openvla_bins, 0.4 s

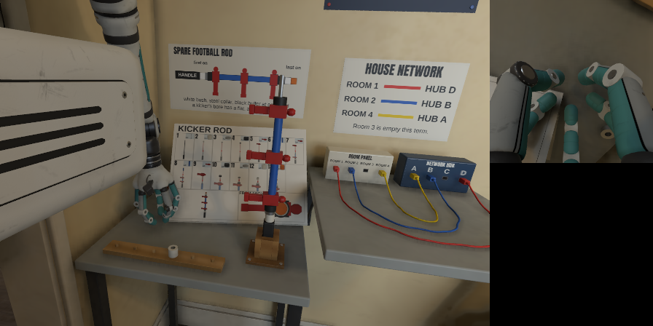R -241 148 754, 7 95 30, -75 -14 64, 38, tips 0 -27 146, 25 -8 147, 16 22 146, -16 22 146, -26 -8 147. Base. Camera 422, 5 -95 -31

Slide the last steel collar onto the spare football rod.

122 99 126 130 149 141 43 128 131 128 125 129 128 126 125 128 131 125 128 131 129 128 128 128 128
